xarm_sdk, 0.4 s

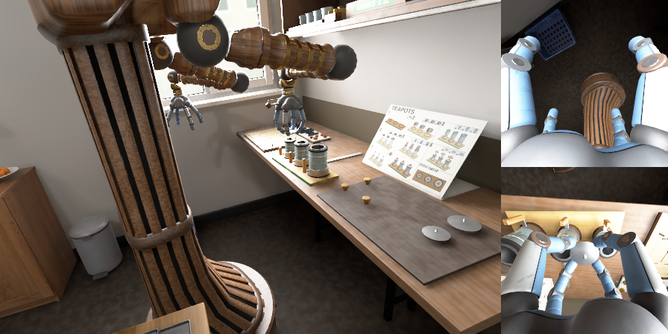R 624 121 185, -1 -1 -100, 83 56 -2, 52, tips 0 -36 178, 36 0 178, 0 36 179, -36 0 178. L 267 688 209, 0 0 -100, 100 7 0, 195, tips 0 110 179, 110 0 179, 0 -110 179, -110 0 179. Base. Camera -200 -908 570, 45 80 -39, 84 -52 -12
right.set_servo_cartesian([624.5, 121.0, 184.5, -178.9, 0.2, 124.2])
right.set_gripper_position(228)
right.move_thumb(0.0, -36.0, 178.4)
right.move_index(36.4, -0.4, 178.2)
right.move_middle(0.2, 36.0, 178.6)
right.move_ring(-35.8, -0.2, 178.3)
left.set_servo_cartesian([267.2, 687.7, 208.8, 180.0, -0.2, 94.3])
left.set_gripper_position(850)
left.move_thumb(0.0, 109.7, 178.8)
left.move_index(109.8, 0.0, 178.8)
left.move_middle(0.0, -109.8, 178.8)
left.move_ring(-109.8, 0.0, 178.8)
base.move(0.0, 0.0, 0.0)

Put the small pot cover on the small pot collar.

right.set_servo_cartesian([664.1, 179.4, 157.5, -179.8, 0.3, 124.2])
right.set_gripper_position(164)
right.move_thumb(0.0, -28.3, 175.4)
right.move_index(26.1, -0.1, 174.2)
right.move_middle(-0.4, 25.1, 174.6)
right.move_ring(-25.7, -0.8, 174.3)
left.set_servo_cartesian([267.3, 688.0, 208.4, 180.0, -0.2, 94.3])
base.move(0.0, 0.1, 0.0)
